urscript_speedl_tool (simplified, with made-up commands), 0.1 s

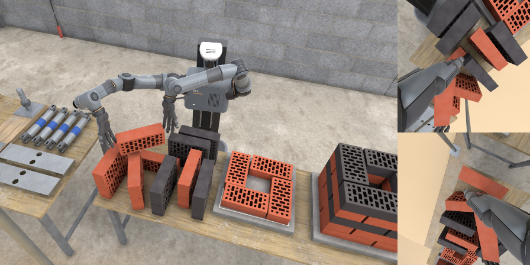R -356 1006 913, 81 31 -50, -30 95 11, 28, tips 58 103 74, 33 142 97, 6 153 101, -22 145 96. L -128 1012 1001, -33 40 -86, -12 -92 -38, 28, tips 58 -103 74, 33 -143 97, 6 -153 102, -22 -146 95. Base. Camera 1455, 3 72 69, 100 -5 0

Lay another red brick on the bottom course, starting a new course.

right: speedl(in_tool([0.000, 0.000, 0.000, 0.00, 0.00, 0.00]), a=5)
right: rq_move(180)
right: set_thumb([0.000, 0.000, 0.000])
right: set_index([0.000, 0.000, 0.000])
right: set_middle([0.000, 0.000, 0.000])
right: set_ring([0.000, 0.000, 0.000])
left: speedl(in_tool([0.000, 0.000, 0.000, 0.00, 0.00, 0.00]), a=5)
left: rq_move(180)
left: set_thumb([0.000, 0.000, 0.000])
left: set_index([0.000, 0.000, 0.000])
left: set_middle([0.000, 0.000, 0.000])
left: set_ring([0.000, 0.000, 0.000])
set_base([0.002, 0.000, 0.02])
